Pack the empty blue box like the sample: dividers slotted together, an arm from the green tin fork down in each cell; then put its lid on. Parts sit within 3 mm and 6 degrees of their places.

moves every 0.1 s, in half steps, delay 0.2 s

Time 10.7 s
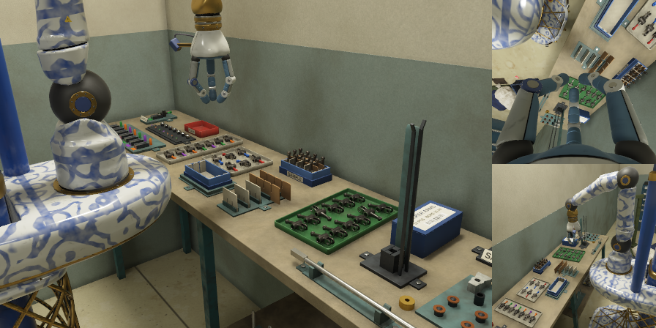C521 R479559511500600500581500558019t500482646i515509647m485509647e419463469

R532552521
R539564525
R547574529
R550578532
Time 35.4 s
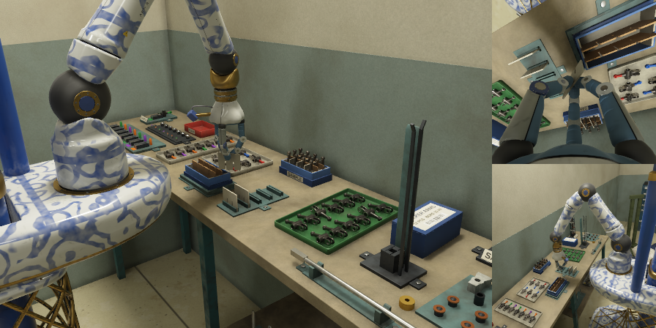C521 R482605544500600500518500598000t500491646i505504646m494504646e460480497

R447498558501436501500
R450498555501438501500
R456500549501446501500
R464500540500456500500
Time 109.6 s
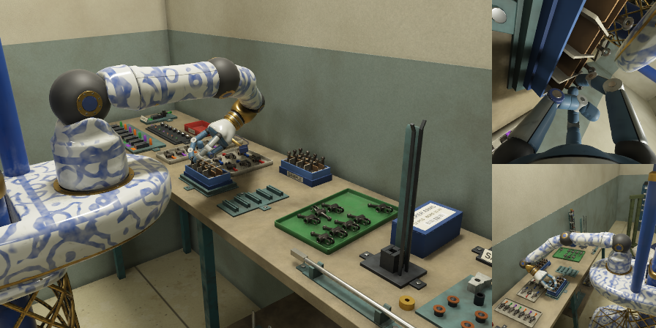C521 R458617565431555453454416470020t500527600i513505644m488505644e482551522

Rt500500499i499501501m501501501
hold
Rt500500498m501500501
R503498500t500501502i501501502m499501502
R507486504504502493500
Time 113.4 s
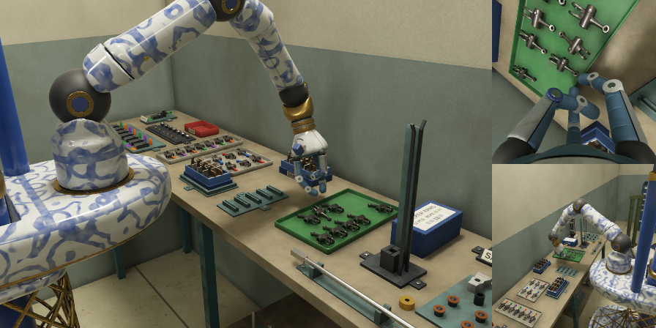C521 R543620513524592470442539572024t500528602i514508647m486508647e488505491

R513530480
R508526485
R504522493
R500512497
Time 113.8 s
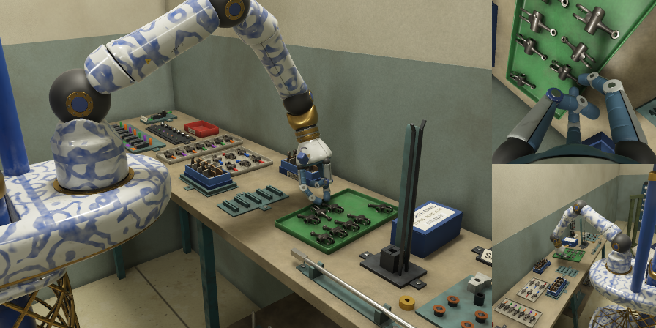C521 R546626509524592470442538572024t500528602i514508647m486508647e490509490

Ri500501501m500502501
Ri500504501m499504501
R500506500i501505502m499507502
Ri490498498m510499498
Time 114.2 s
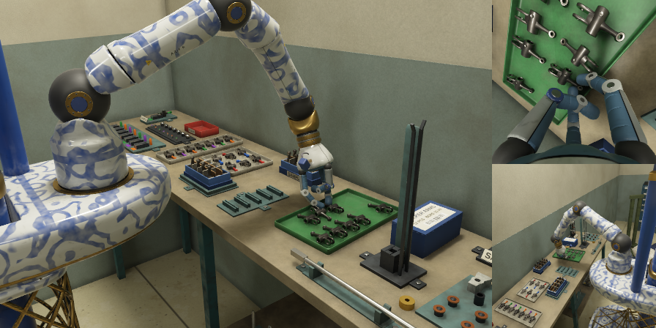C521 R546628509524592470442538572021t500528602i513506646m487505646e490509490

Ri484493491m516494491
Rt500500498i486493491
Ri490498494m510497494
R500500500i490501495m510500495
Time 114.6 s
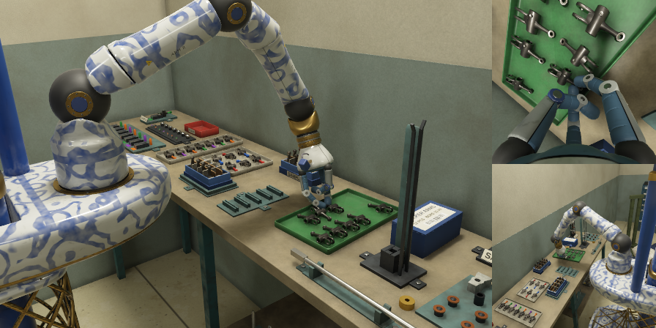C521 R546629509524592470442538572014t500528602i508502644m492502644e491510491

hold
hold
hold
hold
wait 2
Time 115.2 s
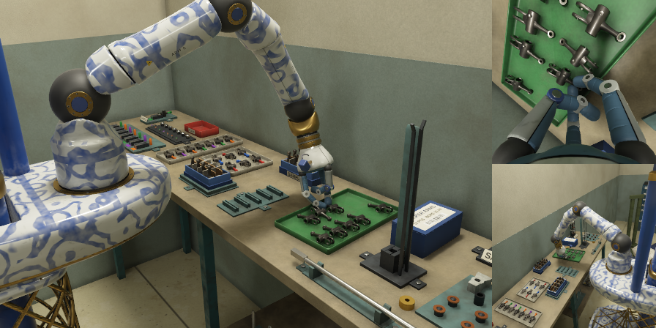C521 R546629509524592470442539572014t500528600i508502643m492503643e491510491

R500482500
R500462500
R494442503499498504500
R486434506498494509500
R466440520492482520500
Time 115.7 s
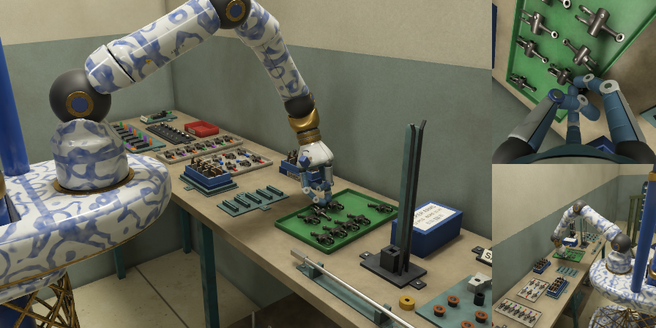C521 R546623509524592470442538572014t500528600i508503644m492503643e489505489

R445452531487472535500
R432468538485464543500
R425480540487462547500
R421484542491462549500
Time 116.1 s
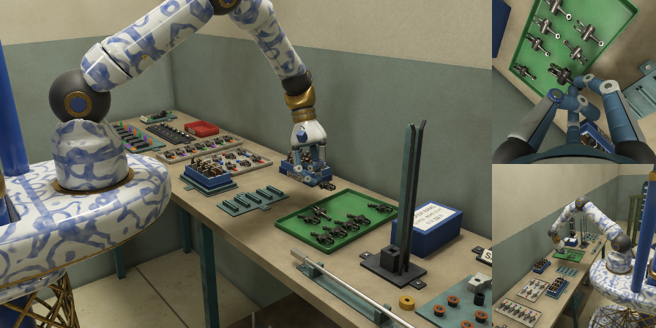C521 R537612513512594467426531560014t500528600i508503644m492503643e486501488

R423484543492462550500
R421484542497462551500e516532512
R423486543499462551500
R421486542502464551500
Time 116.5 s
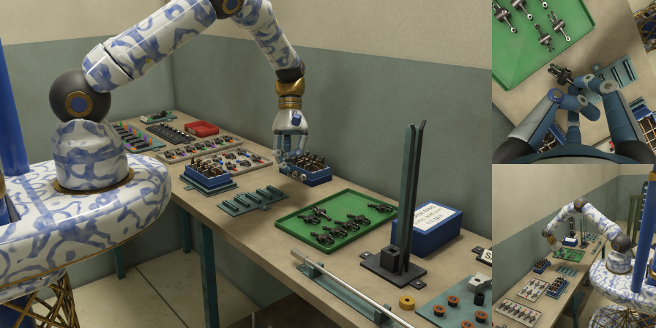C521 R519608522491592461406505534014t500528600i508503644m492503644e488506490

R421484542504464552500
R423484543508466553500
R424486542511468553500
R423486540514468553500
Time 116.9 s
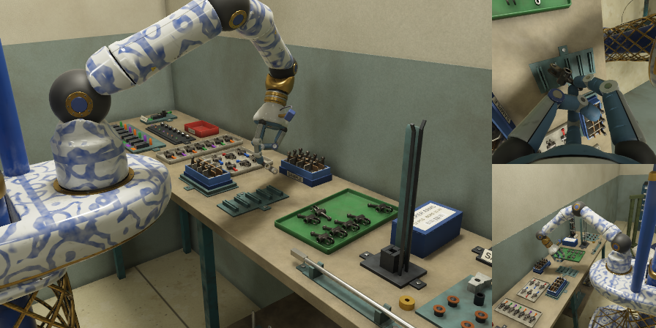C521 R502604530469585457405469507014t500528600i508503644m492503644e490512494

R423486540515470552500
R423486540518472552500
R427488539519476550500
R441498532516482545500
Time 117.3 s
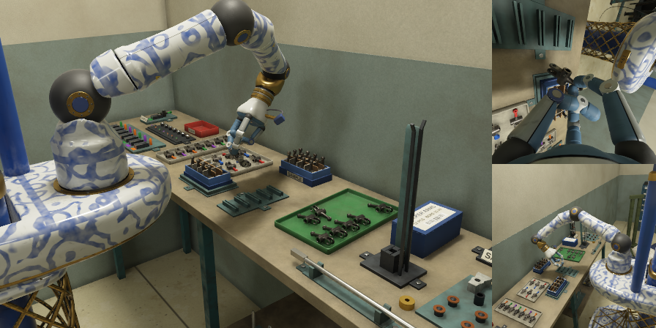C521 R485601539449573455425436482014t500528600i508503644m492503643e492521499

R453512525512486538500
R474524514503492527500
R490528505496498516500
R500520500
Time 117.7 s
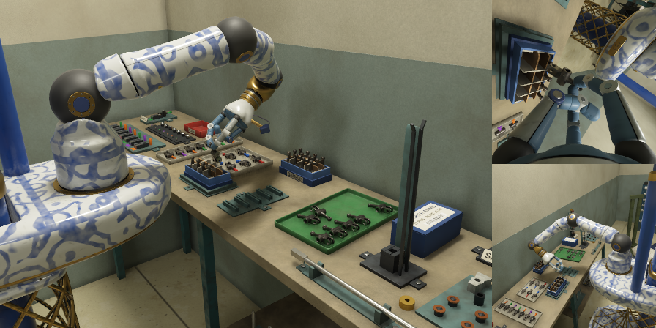C521 R473601545435560454451420466014t500528600i508503644m492503643e493531503

hold
hold
hold
hold
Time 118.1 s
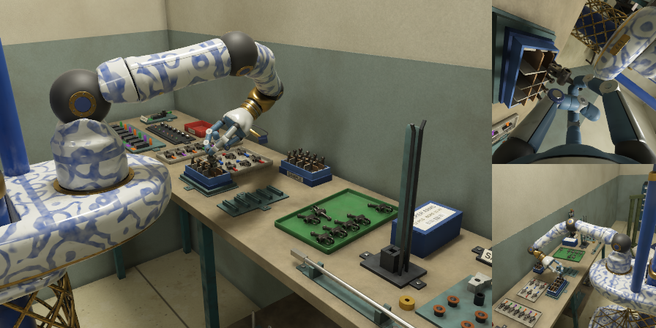C521 R472605545432556452454417467014t500528600i508503644m492503643e493535505

hold
R501508501t500499500
R503518503500498497500t500499501i494500497m506499497
R506522505t500498501
R509522505t500499500
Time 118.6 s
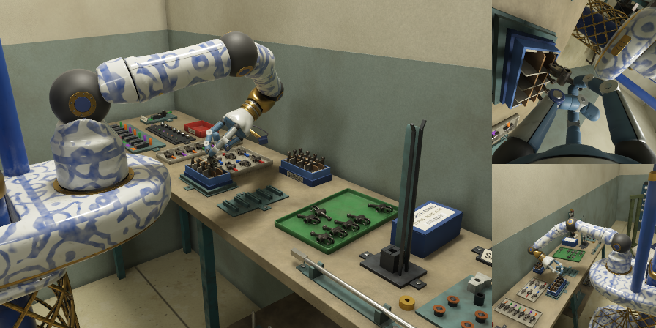C521 R473606545433556452454417467014t500528601i508503644m492503644e493536505

R512518505
R513514504t500500498
R509512502
R503510503
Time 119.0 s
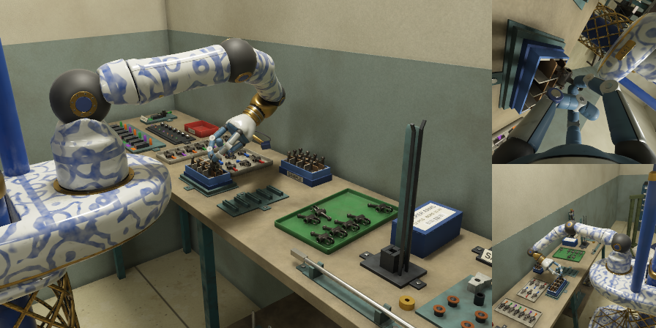C521 R475610547433557452454418467014t500527600i509503644m492503644e492540507

R500510506
R499510507
R499510507
R499510504
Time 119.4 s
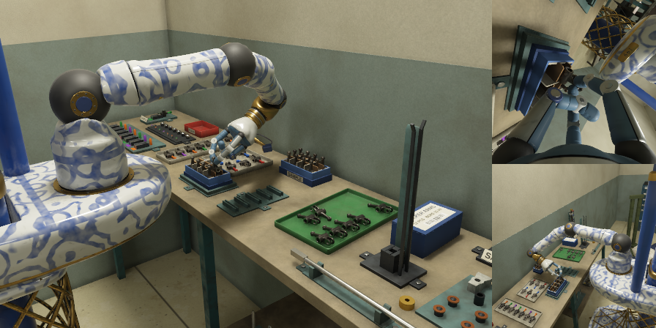C521 R475613548433557452454418467014t500527599i509503644m492503644e492542509

R500510500
R501510499
R504510501
R509510502
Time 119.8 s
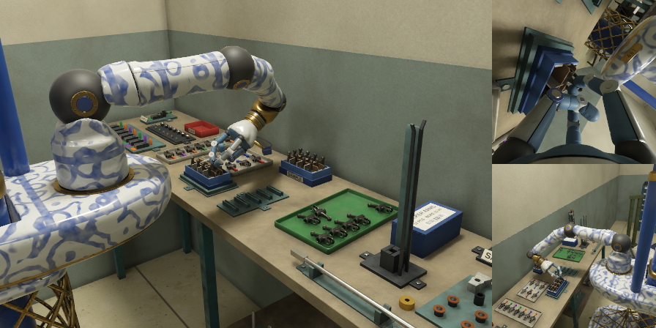C521 R475615548433557452454418467014t500527599i509503644m492503644e491544510

R509508502
R509506502
hold
hold
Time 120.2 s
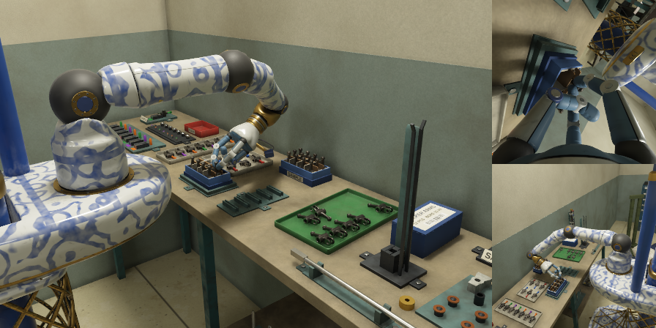C521 R477617548433557452454418467014t500527599i509504644m492503644e491546511

R500500500
hold
Rt500500499i502501500m498501500
hold
Ri502501500
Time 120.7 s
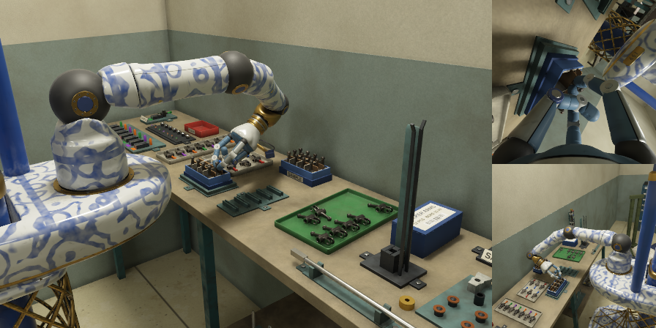C521 R477617549433557452454418467014t500527599i509504644m491503644e491546511

Rt500500499i502501500m498502500
Ri502502500
Rm498501500
Rt500500501i503502501m497502501
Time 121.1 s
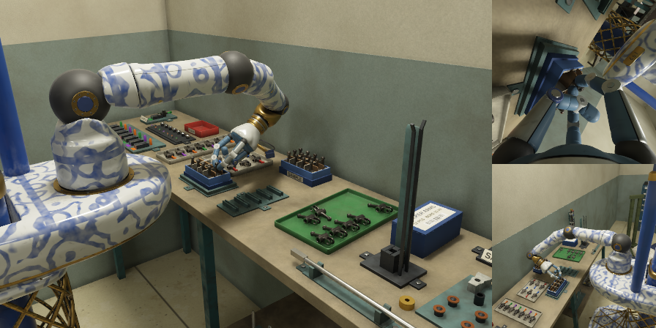C521 R477617549433557452454418467018t500527598i511505644m489505644e491546511

Rt500501502i502502502m498502502
Rt500501501i500501501m500501501
Rt500500499
Rt500499500i499500500m501500500
